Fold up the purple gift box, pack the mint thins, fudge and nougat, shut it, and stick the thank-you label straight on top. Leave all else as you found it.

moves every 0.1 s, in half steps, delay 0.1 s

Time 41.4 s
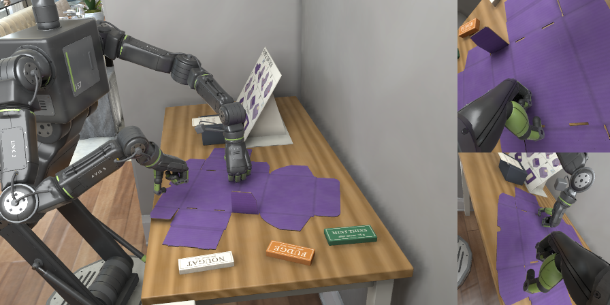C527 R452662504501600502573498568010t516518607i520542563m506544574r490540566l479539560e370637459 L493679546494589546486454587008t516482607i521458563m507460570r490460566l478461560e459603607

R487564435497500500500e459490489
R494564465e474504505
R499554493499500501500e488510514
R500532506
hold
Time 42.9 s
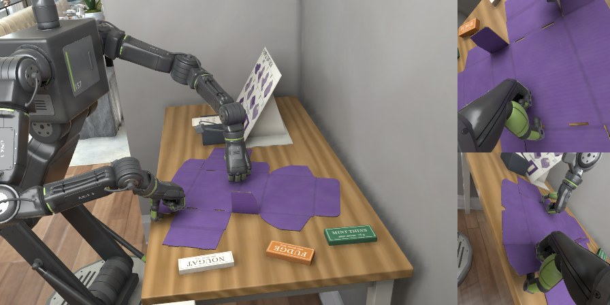C527 R450674496502600507573494568009t516518607i520542563m506544574r490540566l479539560e361637458 L493679546494589546486454587008t516482607i521458563m507460570r490460566l478461560e459603607

R505462520523500495500
R508462526523500495500
R509468533520500498500
R509474538514500497500
R511480545507500499500
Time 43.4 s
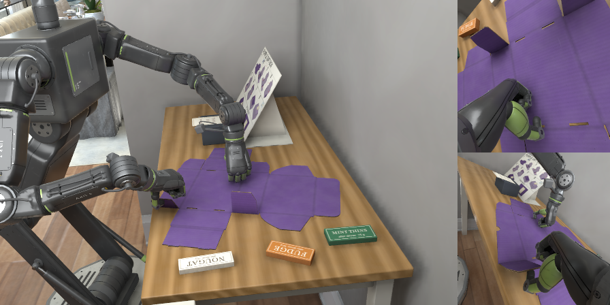C527 R452665502506596527572477565010t516518607i520542563m506544574r490540566l479539560e361637459 L493679546494589546486454587008t516482607i521458563m507460570r490460566l478461560e459603607

R510490551
R512508553494500503500
R510524551486500503500e525522532
R509534547479500504500e528522534
R509540541473500507500e529516533
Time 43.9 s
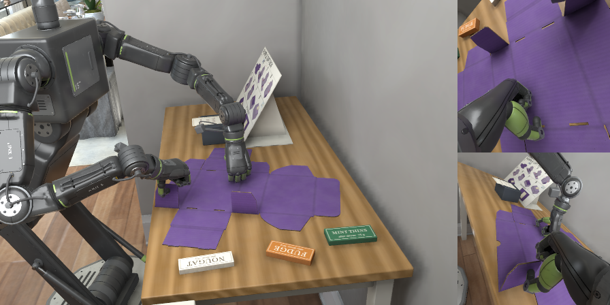C527 R454665515505597525572479566010t516518607i520542563m506544574r490540566l479539560e366641465 L493679546494589546486454587008t516482607i521458563m507460570r490460566l478461560e459603607

R509542533472500505500e529512530
R507540524473500504500
R503526514483500503500
hold
hold
